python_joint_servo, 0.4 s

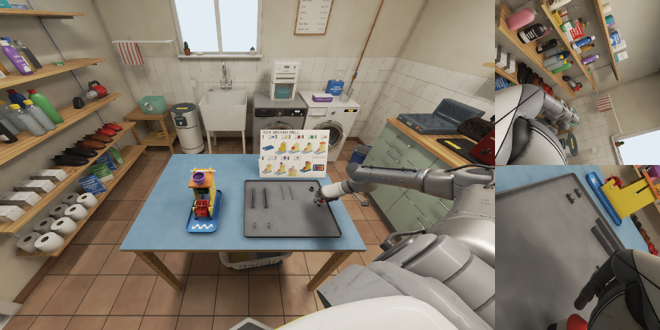R joints 3 83 -37 84 138 -36 -110, 439 -620 869, 28 -13 -95, 43 90 0, 29, tips 13 18 134, 16 81 136, 7 47 80, -11 44 71. L joints 35 134 -53 135 -55 -30 -81, 508 350 1469, 69 -71 16, -72 -64 26, 104, tips 9 10 133, 25 -112 135, 6 -113 135, -11 -113 131. Torso joints 872. Base. Head -26 41. Camera 129 -38 1579, 68 -33 -65, -43 -90 0
right.servo_j([0.060, 1.454, -0.646, 1.459, 2.401, -0.625, -1.920])
right.gripper.move(0.029)
right.move_thumb(0.013, 0.018, 0.134)
right.move_index(0.016, 0.081, 0.136)
right.move_middle(0.007, 0.047, 0.080)
right.move_ring(-0.011, 0.044, 0.071)
left.servo_j([0.618, 2.346, -0.921, 2.354, -0.956, -0.519, -1.415])
left.gripper.move(0.104)
left.move_thumb(0.009, 0.010, 0.133)
left.move_index(0.025, -0.112, 0.135)
left.move_middle(0.006, -0.113, 0.135)
left.move_ring(-0.011, -0.113, 0.131)
torso.move(0.872)
base.move(0.000, 0.000, 0.000)
head.move(-0.448, 0.710)

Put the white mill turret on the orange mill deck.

right.servo_j([0.068, 1.432, -0.650, 1.437, 2.383, -0.626, -1.922])
right.gripper.move(0.026)
right.move_thumb(0.014, 0.021, 0.134)
right.move_index(0.016, 0.078, 0.135)
right.move_middle(0.006, 0.047, 0.080)
right.move_ring(-0.011, 0.043, 0.071)
head.move(-0.445, 0.711)
